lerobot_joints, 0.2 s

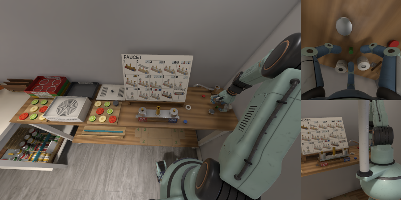R joints 40 38 99 7 39 -32, 378 -332 41, -1 1 -100, 97 -23 -2, 51, tips 0 -33 134, 29 17 134, -29 17 134. Torso joints 289. Base. Camera 43 201 689, 56 -6 -82, -12 -99 0
{"j1.pos": 39.9, "j2.pos": 37.7, "j3.pos": 99.4, "j4.pos": 7.1, "j5.pos": 38.8, "j6.pos": -32.0, "grip.pos": 36, "thumb_x.pos": 0.0, "thumb_y.pos": -33.1, "thumb_z.pos": 133.8, "index_x.pos": 29.1, "index_y.pos": 16.7, "index_z.pos": 134.3, "middle_x.pos": -28.7, "middle_y.pos": 17.0, "middle_z.pos": 134.2, "t1.pos": 288.9, "forward.pos": 0.0, "left.pos": 0.0, "turn_left.pos": 0.0}

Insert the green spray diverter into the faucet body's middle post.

{"j1.pos": 40.4, "j2.pos": 38.6, "j3.pos": 98.4, "j4.pos": 6.8, "j5.pos": 38.5, "j6.pos": -32.3, "grip.pos": 35, "thumb_x.pos": 0.0, "thumb_y.pos": -33.1, "thumb_z.pos": 133.8, "index_x.pos": 29.2, "index_y.pos": 16.6, "index_z.pos": 134.1, "middle_x.pos": -28.4, "middle_y.pos": 16.9, "middle_z.pos": 134.1, "t1.pos": 289.0, "forward.pos": -0.1, "left.pos": -0.1, "turn_left.pos": 0.0}
